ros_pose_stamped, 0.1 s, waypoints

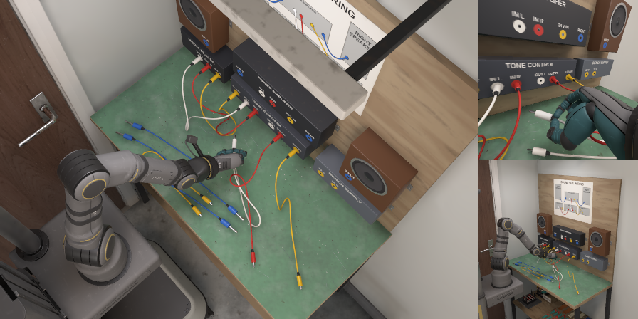R 519 -26 100, 57 36 -74, 62 -77 11, 0, tips 14 28 91, 16 42 92, 6 38 53. Base. Camera 86 -510 1593, 26 28 -92, 73 -68 0
pose: {position: {x: 0.5193, y: -0.0264, z: 0.1002}, orientation: {x: -0.872, y: -0.328, z: -0.355, w: 0.072}}
gripper: {position: 0.0000}
thumb: {thumb_x: 0.0139, thumb_y: 0.0279, thumb_z: 0.0908}
index: {index_x: 0.0164, index_y: 0.0416, index_z: 0.0921}
middle: {middle_x: 0.0057, middle_y: 0.0377, middle_z: 0.0527}
base: {forward: 0.0000, left: 0.0000, turn_left: 0.000}

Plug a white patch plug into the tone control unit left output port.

pose: {position: {x: 0.5301, y: -0.0346, z: 0.1049}, orientation: {x: -0.899, y: -0.252, z: -0.358, w: 0.013}}
thumb: {thumb_x: 0.0159, thumb_y: 0.0439, thumb_z: 0.0818}
index: {index_x: 0.0194, index_y: 0.0266, index_z: 0.0801}
middle: {middle_x: 0.0057, middle_y: 0.0377, middle_z: 0.0526}
base: {forward: 0.0000, left: 0.0002, turn_left: 0.000}
